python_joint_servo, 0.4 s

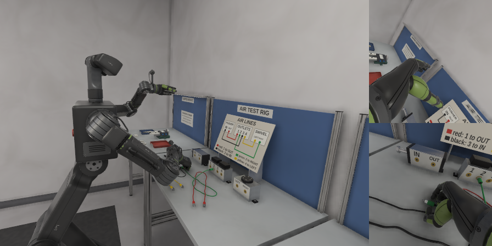R joints 49 12 -72 84 19 -58 86, 533 84 -2, 2 44 -90, 100 -7 -1, 12, tips 17 28 106, 18 66 108, 6 43 74, -10 40 66, -22 39 60. L joints 82 50 -45 126 21 -100 136, 533 253 514, 93 -33 -18, -35 -93 -9, 96, tips 15 12 123, 21 -106 124, 4 -106 125, -13 -107 122, -28 -104 102. Torso joints 471. Base. Camera 5 -982 535, 44 88 -18, 90 -44 4
right.servo_j([0.852, 0.214, -1.255, 1.470, 0.336, -1.020, 1.493])
right.gripper.move(0.012)
right.move_thumb(0.017, 0.028, 0.106)
right.move_index(0.018, 0.066, 0.108)
right.move_middle(0.006, 0.043, 0.074)
right.move_ring(-0.010, 0.040, 0.066)
right.move_little(-0.022, 0.039, 0.060)
left.servo_j([1.435, 0.870, -0.782, 2.207, 0.364, -1.747, 2.368])
left.gripper.move(0.096)
left.move_thumb(0.015, 0.012, 0.123)
left.move_index(0.021, -0.106, 0.124)
left.move_middle(0.004, -0.106, 0.125)
left.move_ring(-0.013, -0.107, 0.122)
left.move_little(-0.028, -0.104, 0.102)
torso.move(0.471)
base.move(0.000, 0.000, 0.000)

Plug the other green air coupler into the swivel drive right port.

right.servo_j([0.848, 0.211, -1.256, 1.462, 0.330, -1.014, 1.494])
right.gripper.move(0.009)
right.move_thumb(0.018, 0.031, 0.106)
right.move_index(0.018, 0.062, 0.108)
left.servo_j([1.434, 0.871, -0.782, 2.206, 0.364, -1.744, 2.368])
